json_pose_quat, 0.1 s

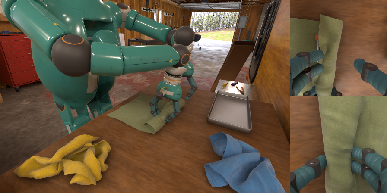R 447 -32 824, -14 0 -99, -99 -1 14, 29, tips 0 -23 146, 12 23 147, -12 22 147. L 471 83 875, 7 0 -100, 100 2 7, 45, tips 0 32 146, 12 -30 147, -12 -30 147. Base. Camera 655 -511 1138, -47 78 -41, 85 53 3
{"right": {"position": [0.447, -0.032, 0.824], "rotation": [0.051, 0.709, -0.702, -0.050], "gripper": 0.029, "thumb": [0.000, -0.023, 0.146], "index": [0.012, 0.023, 0.147], "middle": [-0.012, 0.022, 0.147]}, "left": {"position": [0.471, 0.083, 0.875], "rotation": [0.026, 0.701, 0.712, 0.024], "gripper": 0.045, "thumb": [0.000, 0.032, 0.146], "index": [0.012, -0.030, 0.147], "middle": [-0.012, -0.030, 0.147]}, "base": [0.000, 0.000, 0.000]}

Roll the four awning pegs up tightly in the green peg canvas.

{"right": {"position": [0.447, -0.032, 0.823], "gripper": 0.014, "thumb": [0.000, -0.010, 0.142], "index": [0.012, 0.012, 0.144], "middle": [-0.012, 0.011, 0.144]}, "left": {"position": [0.479, 0.083, 0.870], "rotation": [-0.002, 0.702, 0.713, -0.003], "gripper": 0.048, "thumb": [0.000, 0.033, 0.146], "index": [0.012, -0.032, 0.147], "middle": [-0.012, -0.032, 0.147]}}
